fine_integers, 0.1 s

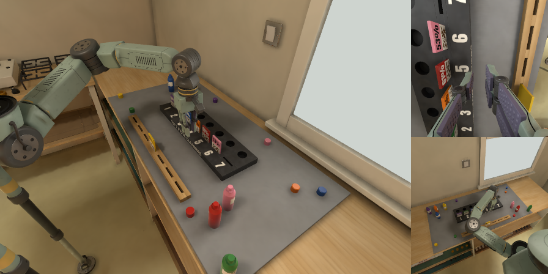R 722 -73 137, 1 0 -100, -100 1 -1, 20. Base. Camera 431 -614 606, 43 64 -64, 84 -54 2
72201,-7321,13697,-22114,22259,-131,2001,0,0,0

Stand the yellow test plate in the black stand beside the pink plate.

67790,-4073,13497,-22164,22311,-1,2001,2,2,0
